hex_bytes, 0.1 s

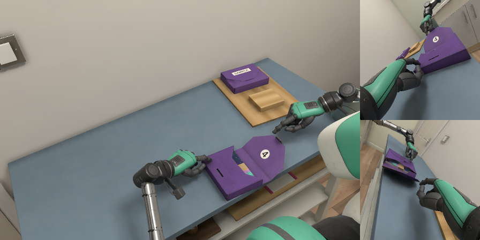R 325 780 795, -37 93 -2, -93 -37 -3, 0, tips 32 78 95, 29 110 121, 5 41 64, -10 38 59, -22 37 54. L -13 809 659, 29 91 28, -65 40 -64, 0, tips 33 -78 94, 29 -110 121, 5 -40 64, -10 -37 59, -22 -37 54. Base. Camera 822, -5 66 75, 100 8 0

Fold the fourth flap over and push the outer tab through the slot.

839883800800800800FFF800800800800800800800800800800800800800800800800800800800800800FFF800800800800800800800800800800800800800800800800800800
